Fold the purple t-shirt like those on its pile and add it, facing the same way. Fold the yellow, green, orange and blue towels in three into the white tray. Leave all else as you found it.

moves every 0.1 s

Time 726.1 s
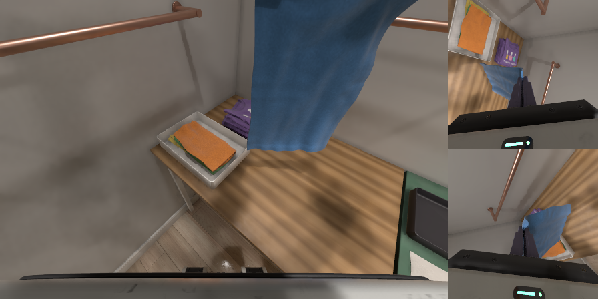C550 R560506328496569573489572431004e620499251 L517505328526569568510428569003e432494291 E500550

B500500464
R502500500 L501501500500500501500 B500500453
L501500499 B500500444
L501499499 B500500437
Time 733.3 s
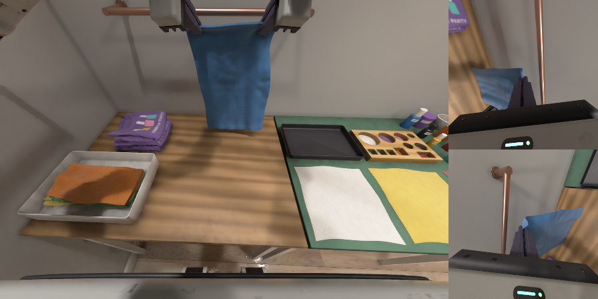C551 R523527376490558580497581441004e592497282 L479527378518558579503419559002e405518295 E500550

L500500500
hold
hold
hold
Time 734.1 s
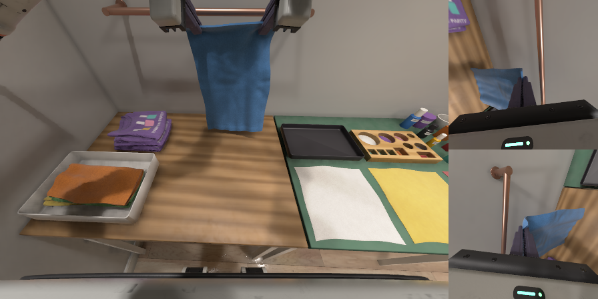C551 R523527376490559580497581441004e593497282 L479527378518558579503419559002e405518295 E500550

hold
hold
hold
hold
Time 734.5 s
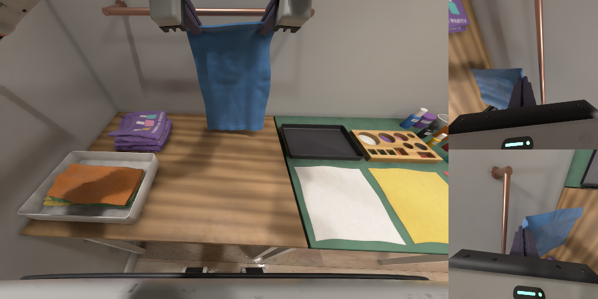C551 R523527376490559580497581441004e593497282 L479527378518558579503419559002e405518295 E500550

hold
hold
hold
hold
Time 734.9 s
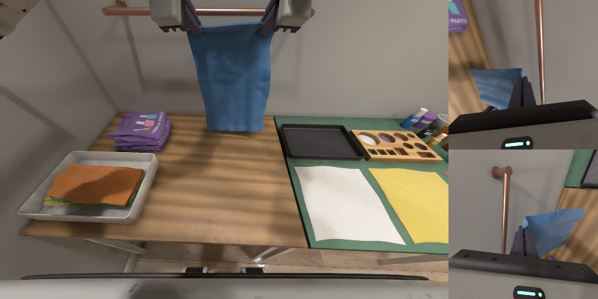C551 R523527376490559580497581441004e593497282 L479527378518558579503419559002e405518295 E500550

hold
hold
hold
hold
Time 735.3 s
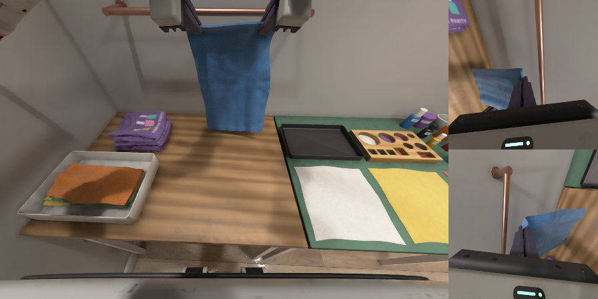C551 R523527376490559580497581441004e593497282 L479527378518558579503419559002e405518295 E500550

hold
hold
hold
hold
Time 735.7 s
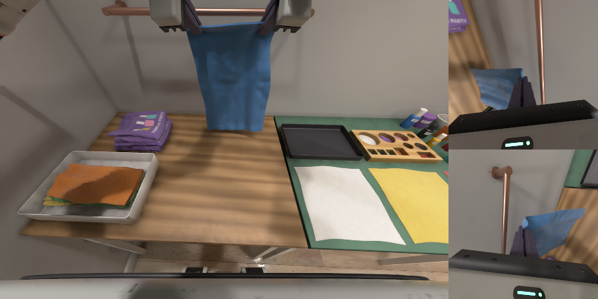C551 R523527376490559580497581441004e593497282 L479527378518558579503419559002e405518295 E500550

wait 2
R500501501 L500500501
R500503502 L500500502
R500505502 L500500502
R500505502 L500500502
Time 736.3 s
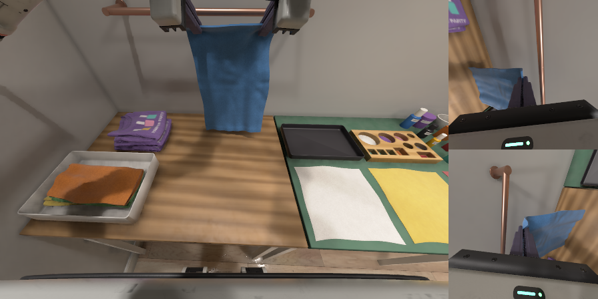C551 R523528377490559580497581441004e592498282 L479527379518558579503419559002e405518295 E500550

R500504502 L500500502
R501505502 L500501502
R500505502 L500501502
R500505502 L500501502
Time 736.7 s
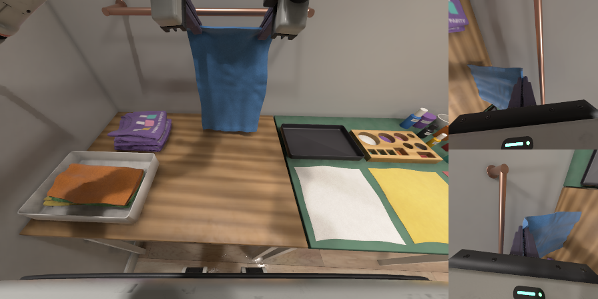C551 R523530378490559580497581441004e593499283 L479527380518558579503419559002e405518296 E500550

R500505502 L500502502
R500505502 L500504502
R500505502 L500505502
R500504502 L500505502
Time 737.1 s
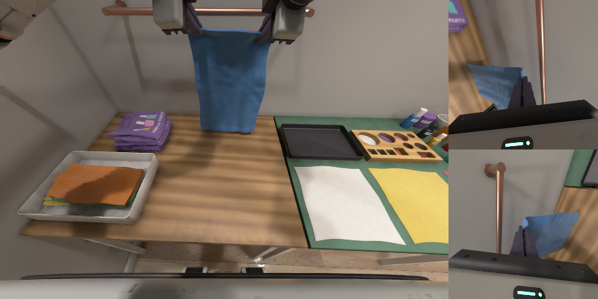C551 R523533379490559580497581441004e592500284 L479529381518558579503419559002e406519296 E500550

R500504502 L500505502
R500504500 L500504500
R500504493e503497496 L500503493
R500503485 L499503485
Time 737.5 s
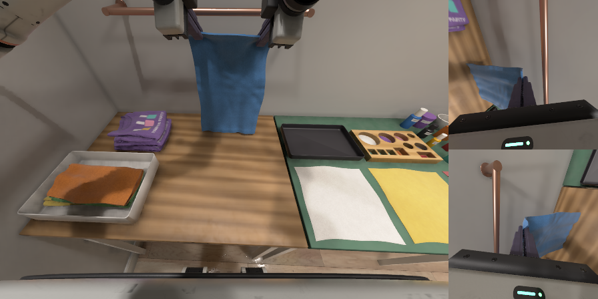C551 R523535378490558581497581441004e593500283 L479531380518558579503419559002e405520296 E500550

R500502481499500500500 L499503481499500500500
R499503479 L499504480
R499505478499500500500 L499505478
R499505477499500500500 L498505476499500500500
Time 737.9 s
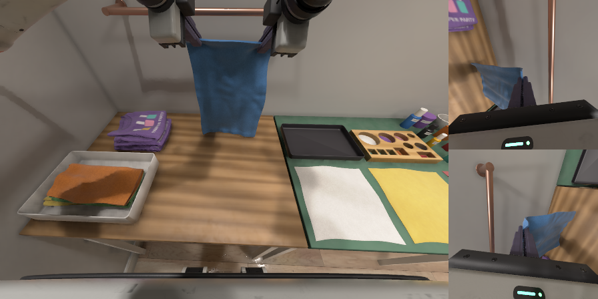C551 R522536369490559580497580440004e596499281 L479533371518559579503419559002e401521294 E500550

R499504475498500500500 L499504475498500500500e493496495
R500505474498500500500 L499505475497500501500
R500506474498500500500e505495493 L499505475497500501500
R499506475497500500500e504494493 L499506474497500500500
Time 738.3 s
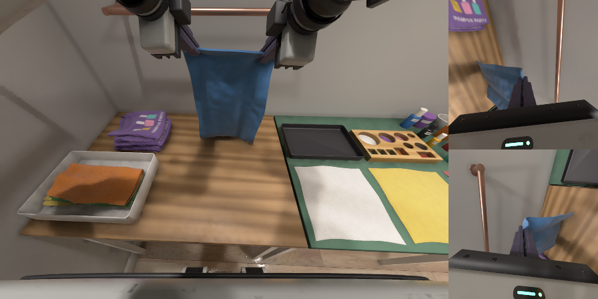C551 R522538357489561578497579438004e599498277 L478535360518561577503421562002e398520292 E500550

R499505475496500500500 L498506474497500500500
R499506475496500500500 L499506475496500500500
R499507476496500500500 L499507476495499501500
R499508477495500500500 L499508477495500501500
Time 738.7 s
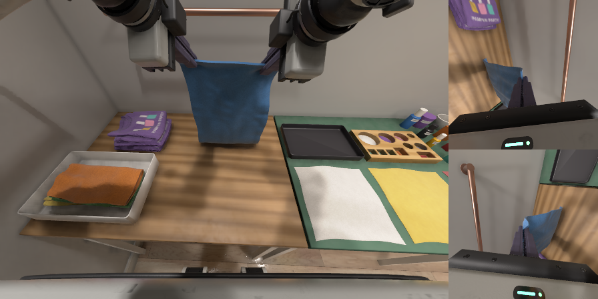C551 R521541347489565575497576435004e601497275 L478537350518565574503424565002e396520291 E500550

R499509479495500500500 L499509479495500500500
R499510481495500500500 L499511482495500500500
R499512484495500500500 L499512484495500501500
R500512487495500500500 L500511487495500500500
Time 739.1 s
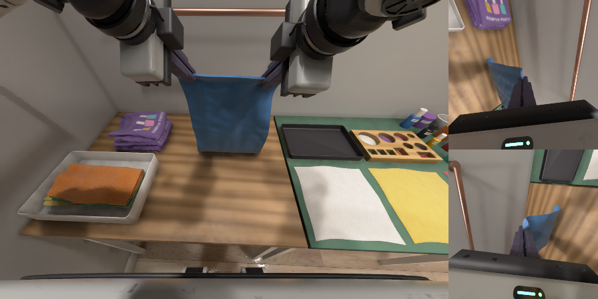C551 R521545338489570571497571430004e602497275 L477541341517570570504429570002e395520290 E500550

R500507492 L500507492497500500500
hold
R500500500499500500500
Re499497498
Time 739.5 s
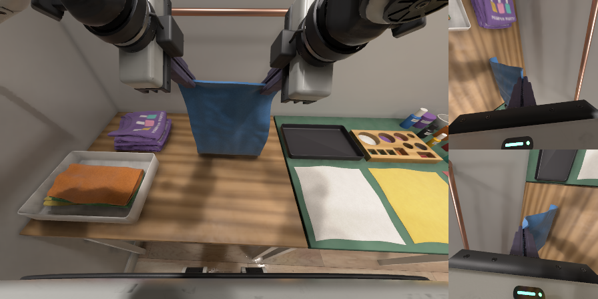C551 R521547336489572568497568427004e602497275 L477544338517572567504431573002e395520290 E500550

hold
hold
L500500500499500500500
hold
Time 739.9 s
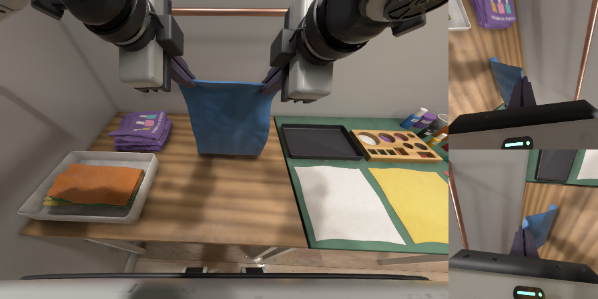C551 R521547336489572568497568427004e602496274 L477544338517572567504432573002e395520290 E500550

hold
hold
hold
hold
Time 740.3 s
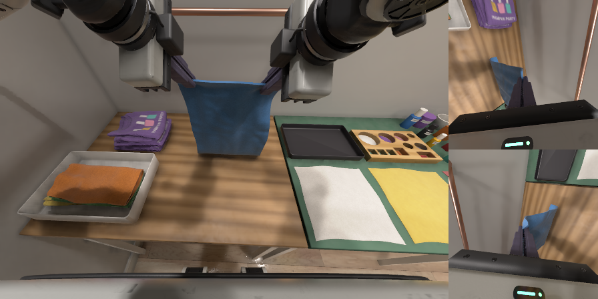C551 R521547336489572568497568427004e602496274 L477544338517573567504432573002e395520290 E500550

hold
hold
R500505495499500500500 L500504496499500500500
R500509491498500500500 L500508492498500500500
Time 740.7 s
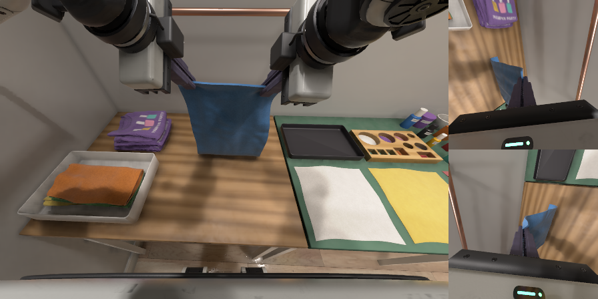C551 R521549334489573568497568426004e602496274 L477545337517573566504432574002e395521290 E500550

R500510490497500500500 L500510491497500500500
R500511489496500500500 L499511490497500500500
R500512488497500500500 L500512489497500500500
R499512487497500500500 L500512489496500501500
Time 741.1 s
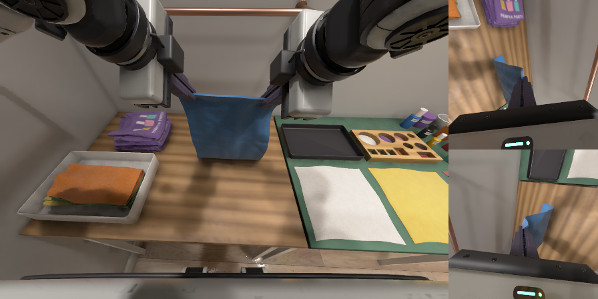C551 R521553329489576565497565424004e602497274 L477550332517576563504436576002e394522290 E500550

R500512487496500500500 L500512489496500501500
R500512487496500500500 L500513488496500500500
R499513486496500500500 L499513487496500500500
R499514486495500500500 L499513487496500500500
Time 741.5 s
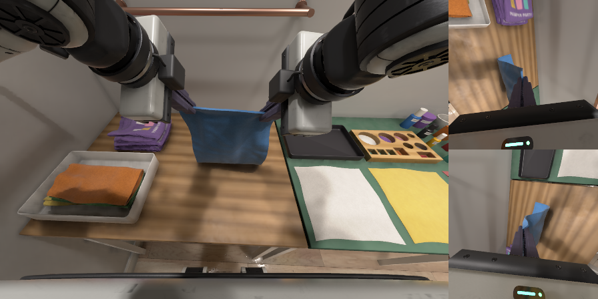C551 R520559323489579560496560420004e602498275 L477556327517579559504440580002e394524290 E500550

R499514485495500500500 L499514487495500501500e497500499
R499514485495500500500 L499514486494500501500e498499499
R499515484494500500500 L499514485494500501500e500504501
R499515484493500500500 L499515484494500501500e499505501
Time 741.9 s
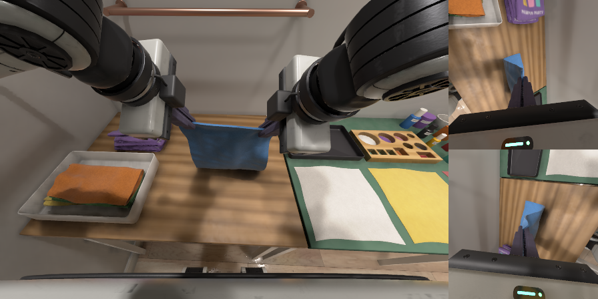C551 R520565317489583555496555416004e602499276 L476561321516583553505446584002e393525290 E500550

R499514485494500500500 L499514485494499500500e501505501
R499514484494500500500 L499514485494499500500e500506501
R499515484494500500500 L499515484494500501500e499505501
R499515484494500500500 L499516484494500501500
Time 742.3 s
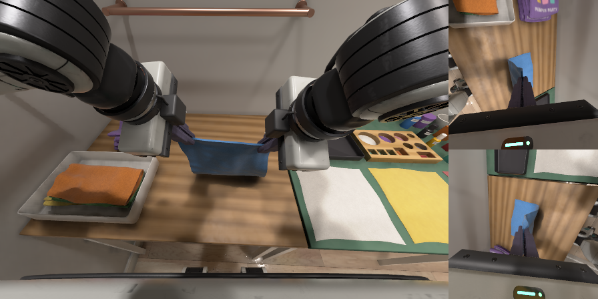C551 R519572309489588546496546411004e601500278 L476569313515588545504454589002e393527291 E500550

R499515484494501500500e496500503 L499515485494500501500
R499516485494500500500 L499515485494500501500
R499516485494500500500 L499516485493500500500
R499516485493500500500 L499516486493500500500
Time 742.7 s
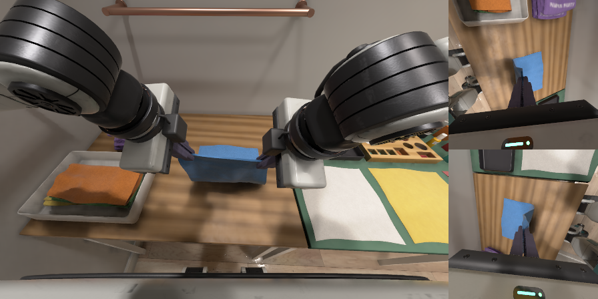C551 R519579302489592538496538408004e600501279 L475576307514592536505463593002e393530291 E500550

R499515486493500500500 L499515487494500500500
R499515487494500500500 L499515487494500500500
R499515487494500500500 L499515487494500501500
R499515487494500500500 L499515488494500501500
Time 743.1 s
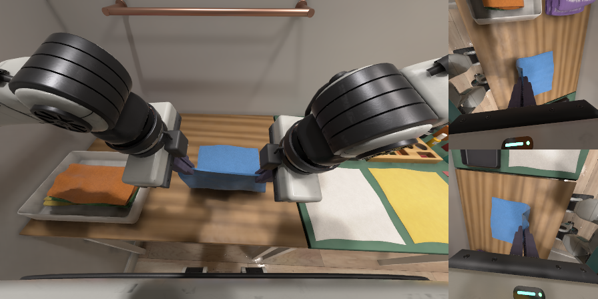C551 R518586297489595530495529404004e599504282 L475582301513595528505471596002e393534291 E500550

R500515488494500500500 L499515489494500500500
R499515489494500500500 L499515489494500500500
R499514489494500500500 L499514489494500500500
R499513490494500501500 L499513489494500500500
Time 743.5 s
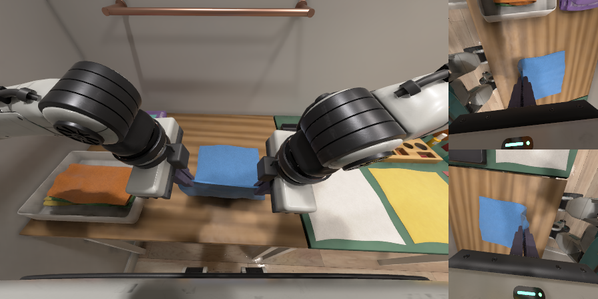C551 R518592292489597521495521402004e598508285 L474589296513597520505480598002e392537291 E500550

R499513490495500501500e500505503 L499513490495500500500
R500513490495500500500 L499513491495500500500
R500512491495500500500 L499512492495500500500
R500511492496500500500 L500510493496500500500
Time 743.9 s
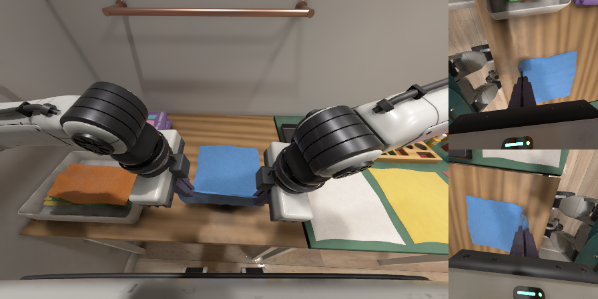C551 R518598288488598514495514401004e598511286 L474595292513598512505487599002e392541290 E500550

R500506495497500500500 L500506495
hold
hold
hold
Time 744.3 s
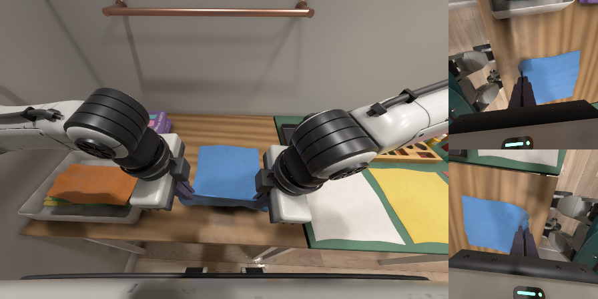C551 R518599287488599513495512401004e597512287 L474596291513598512505488599002e391542290 E500550

hold
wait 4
R500506500498500500500 L500506500497500501500
R500512501495500500500 L501512501495500501500
R500513502494500500500 L501513501494500500500
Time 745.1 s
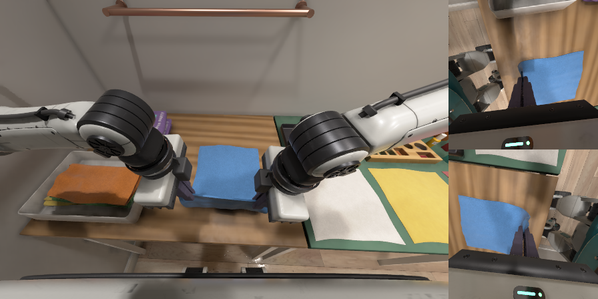C551 R518602287488599509495509401004e597514288 L474598291512599508505491600002e392544290 E500550

R500512502494500501500 L501512502494500500500
R500510504494500501500 L501511504494500500500
R500509506493500501500 L501509505493500500500
R500507507492499500500 L501508509493500500500
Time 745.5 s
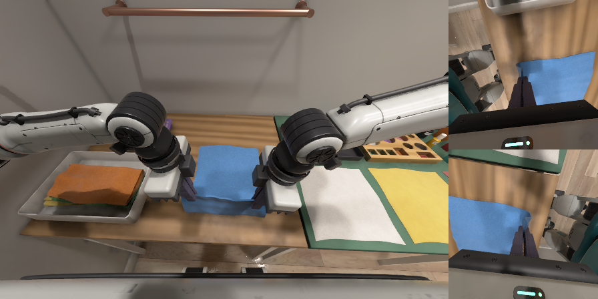C551 R518606289487599499495499400004e599519288 L475603293512599498505501600002e392547290 E500550

R501506510492500500500 L501508513493500500500
R501505513493500500500 L501507515492500500500
R501505514493500500500 L501506517492500500500
R501506514492500500500 L501507517493500500500
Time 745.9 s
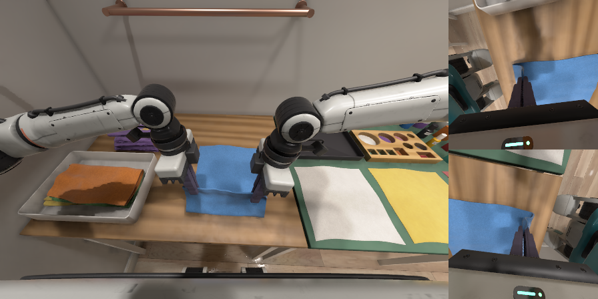C551 R518609294487598488495487401004e598523290 L475606300512598486505514599002e395549291 E500550

R501507514492500501500 L501508516493500501500
R501507513493500501500 L501509516493500501500
R501507513493500500500e491506506 L501509515493500500500
R500507514493500500500 L501509515493500500500
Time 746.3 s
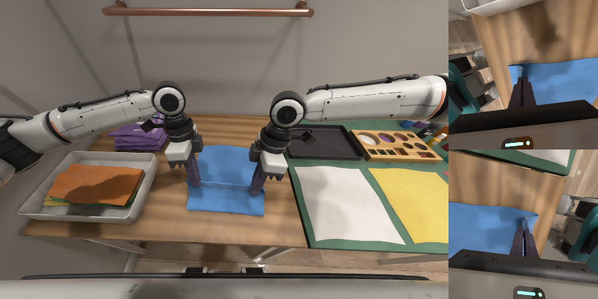C551 R519612300486596476496475403004e596527292 L475610307511596475505525597002e399551293 E500550

R501507513493500500500 L501509514493500500500
R501508512493500500500 L501509513494500501500
R501508512494500500500 L501509512494500501500e512501505
R501508511495500500500 L501510512495500500500e512501505
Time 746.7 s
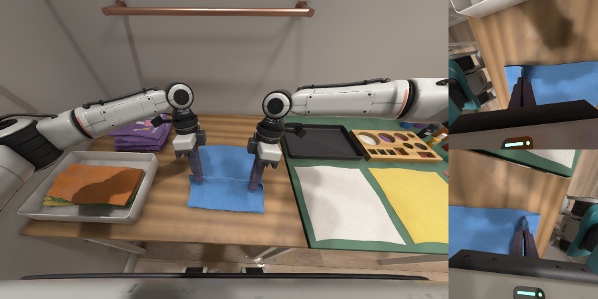C551 R519615306486593466496465406004e592531294 L476614312510593464505535593002e406553296 E500550

R501508510496500500500 L501510511496499500500
R501508510496500500500 L501510510496499500500
R500508509496500500500 L501509509497500500500
R500508508496500500500 L500509508497500501500
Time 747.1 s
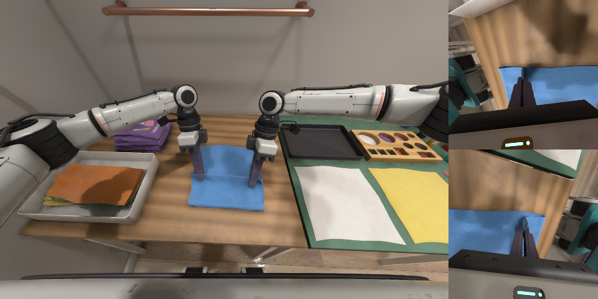C551 R519619310486590460496459409004e588535296 L477618317511590459504541591002e411554298 E500550

R501507506497500500500 L500508507497500501500
R501504504 L500505504
L500502501
hold
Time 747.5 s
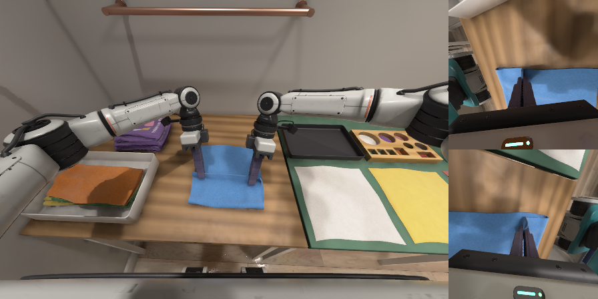C551 R520621312486589457496457410004e586537297 L477621319510589456504543590002e414555298 E500550

L500500500
hold
R500500499499500500521 L500500500499500500522
hold
hold
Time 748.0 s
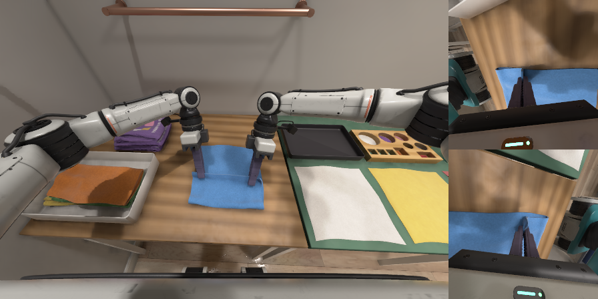C551 R520621312486589457496456410015e586537297 L477621319510589456504544590002e414555298 E500550

hold
hold
hold
R500500500500500500515 L500500500500500500515
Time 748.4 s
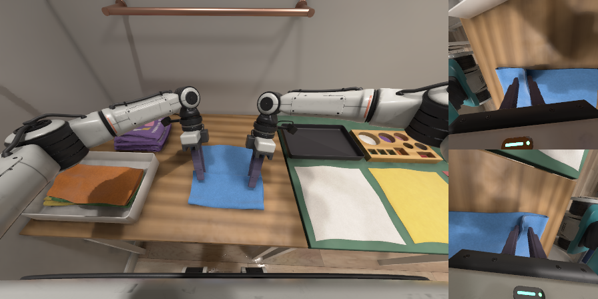C551 R520621312486589457496456410025e586537297 L477621319510589456504544590024e414555299 E500550

hold
R500500500501500500500 L500500500501500500500
R500500501503500500500 L500499500503500500500
R500499501505500500500 L500498500505500499500
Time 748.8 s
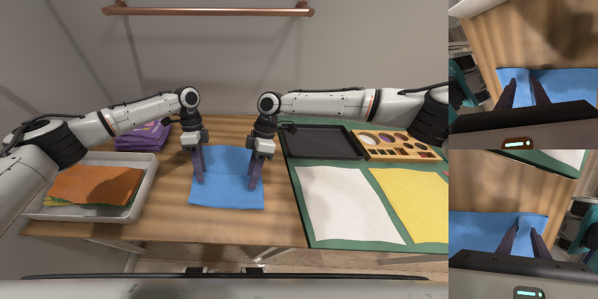C551 R520621312486590459496458409040e587537297 L477621319510590458504542591039e413555298 E500550

R501498500506500500500 L499498500506500499500
R501498500506500500500 L500499500506500500500
R501499501506500500500 L500499501506500500500
R501500500506500500500e506492497 L499500500506500500500
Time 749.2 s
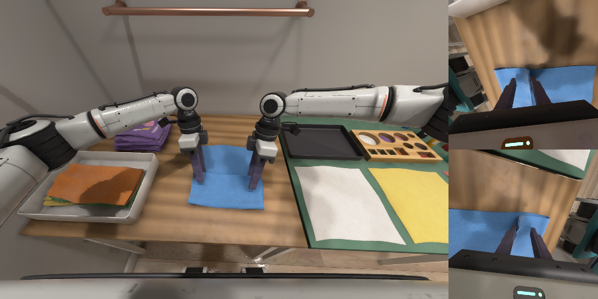C551 R520620312486593467496466406040e590535296 L477620319511594466504533594039e409554297 E500550

R500500500507500499500 L498500500507500500500
R501500501508500499500 L499500501507500500500
R502501503507500499500 L500501502507500500500
R502501505507500499500 L500502505508500500500
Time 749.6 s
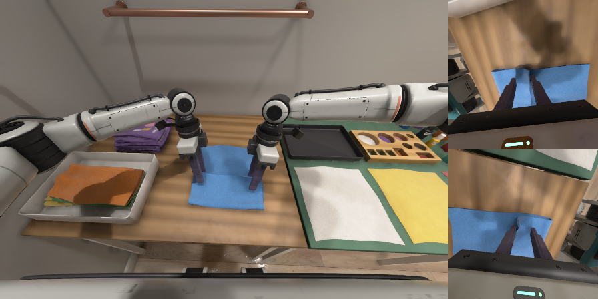C551 R520621313488597478496477403040e592532294 L476621320511597477504523597039e405554296 E500550

R502501506508500499500 L499502506508501501500
R502501507508500499500 L499501507508500501500
R502501509506500499500 L500501508506500500500
R502501510503500499500 L500501509503500500500
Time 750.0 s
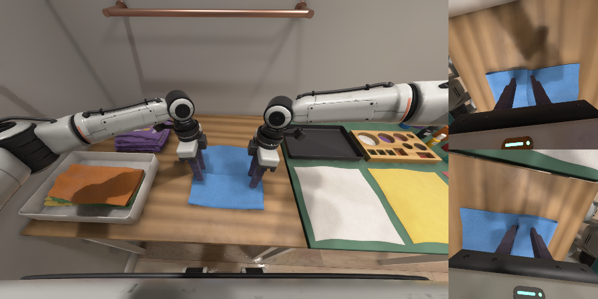C551 R521621316489599489495488401040e593530294 L476622323510599488505511599039e403554295 E500550

R502501512502500500500 L499500511502500500500
R502501514502500500500e497497501 L500500512502500500500
R502500515503500499500 L500500513502500501500
R501499516 L500500514502500501500
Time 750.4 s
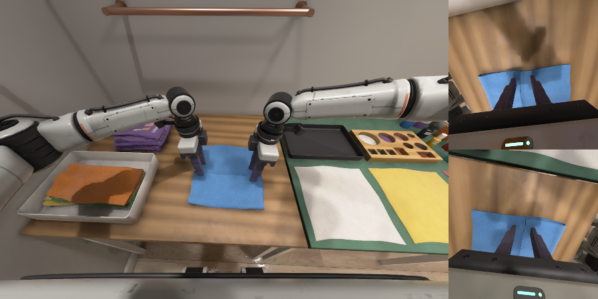C551 R522621322490599492495492400040e592529294 L476621328509599491505509600039e405553296 E500550

R501500516502500499500 L500500514503500500500e504495503
R502500515503500499500 L500500513503501500500
R502498514 L500498513503500501500
R501496513502500500500 L501497512
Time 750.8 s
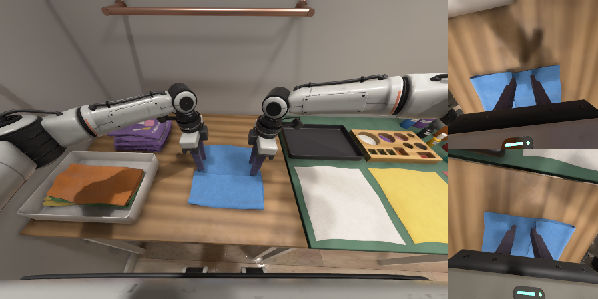C551 R523621329491600495495495400040e590529295 L476621334508600495505505600039e407551297 E500550

R501495513503500499500 L501495512502500501500
R502494513 L501493511503500500500
R502494513502500499500 L501493511503500500500
R502495512502500499500 L501495512502500501500
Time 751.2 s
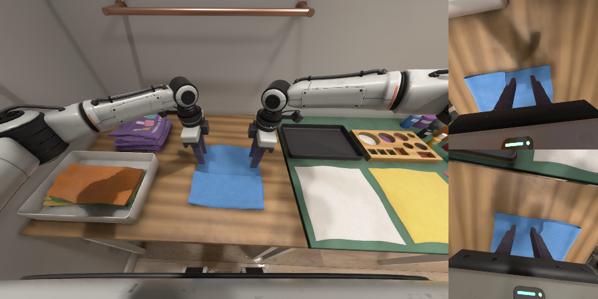C551 R524618334492600499495498400040e589528296 L476618339508600499505501600039e409550298 E500550

R502497512502500499500 L501498512
R501499512 L501500511
R500501512 L501501510
R501502511 L501501511501500501500
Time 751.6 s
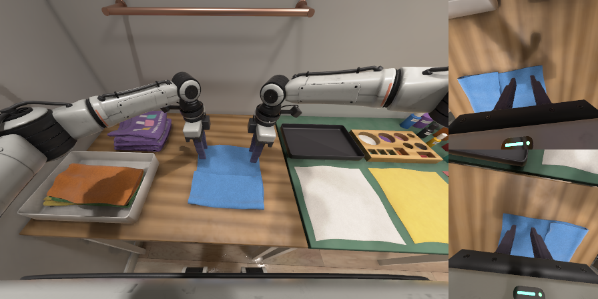C551 R524617339493600500495500400040e587529297 L477618344507600499505501600039e412549299 E500550

R501502511 L501502511
R501502511500500499500e492499503 L501502510
R501503510 L500503510
R501503510 L501504510
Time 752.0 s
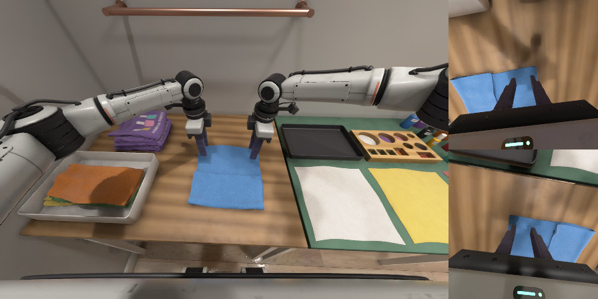C551 R525619344494600500495500400040e584530298 L477619349506600500505500600039e416549300 E500550

R501504510 L501505509
R500504509 L501504508500500501500
R500503505 L500502505
L500500502
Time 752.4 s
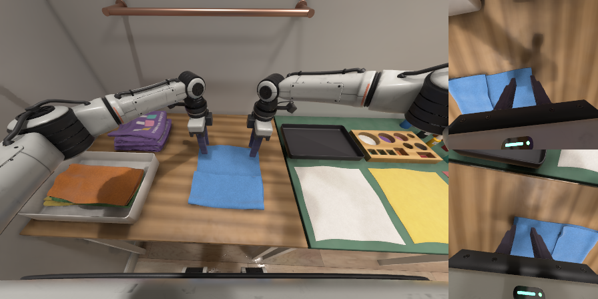C551 R525620348494600500495499400040e582531299 L477620352505600499505501600039e419550301 E500550

hold
hold
R500501500 L500502500
R500503500 L500504501
